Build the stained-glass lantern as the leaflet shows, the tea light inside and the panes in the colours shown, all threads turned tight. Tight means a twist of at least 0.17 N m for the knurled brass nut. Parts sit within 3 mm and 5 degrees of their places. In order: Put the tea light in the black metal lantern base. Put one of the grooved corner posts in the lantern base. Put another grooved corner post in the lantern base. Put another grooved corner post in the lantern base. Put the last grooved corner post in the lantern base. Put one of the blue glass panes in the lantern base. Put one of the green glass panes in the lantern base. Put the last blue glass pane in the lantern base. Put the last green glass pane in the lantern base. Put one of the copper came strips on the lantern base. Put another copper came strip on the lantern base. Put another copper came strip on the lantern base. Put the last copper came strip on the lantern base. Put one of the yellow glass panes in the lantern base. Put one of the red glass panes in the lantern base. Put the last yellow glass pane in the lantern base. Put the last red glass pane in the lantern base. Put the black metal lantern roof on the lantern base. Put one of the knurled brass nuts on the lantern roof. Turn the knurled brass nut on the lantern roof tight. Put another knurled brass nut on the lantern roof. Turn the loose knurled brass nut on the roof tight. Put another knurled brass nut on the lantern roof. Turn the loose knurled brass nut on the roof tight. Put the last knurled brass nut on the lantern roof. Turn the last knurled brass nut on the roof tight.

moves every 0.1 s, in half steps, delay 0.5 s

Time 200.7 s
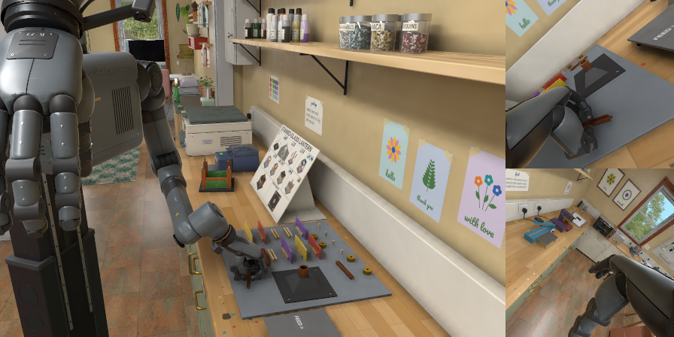C519 R459528333500600500518500402096t517487622i529606623m506607625r482607621e367499369 L497659489501600499404501472000t517466608i525444610m506456575r487460566e430597561

Lm500500497r500500497
Lm500500497r500500497
hold
L498502502m500500497r500500497
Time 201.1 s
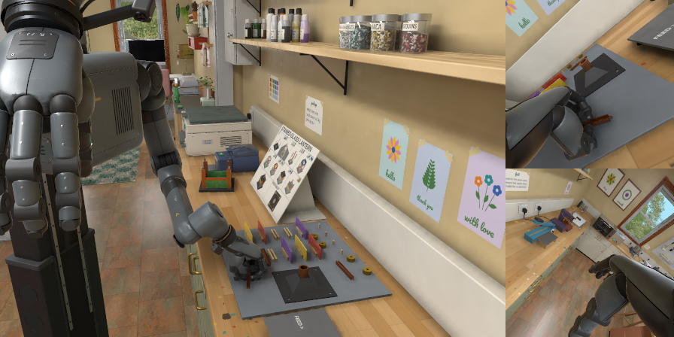C519 R459528333500600500518500402096t517487622i529606623m506607625r482607621e367499369 L497659489501600500404500472000t517465607i525444608m506456573r487460565e430597561

L498492502e506498504
L500478502
L502456504500498500500t501495498m500500497r500499498
L501442514500494500500
